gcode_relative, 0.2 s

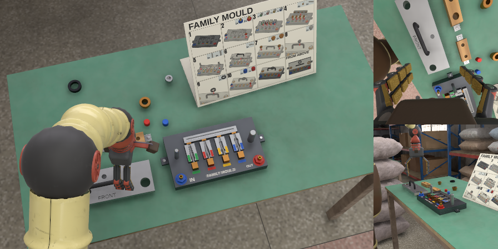R 364 -274 136, 0 -1 -100, 77 -64 1, 122. Base. Camera -99 -149 1433, 33 -23 -91, -56 -83 1

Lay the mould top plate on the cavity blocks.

G91 G1 X11.3 Y43.5 Z-13.1 A-0.1 B0.2 C8.6 S121.7
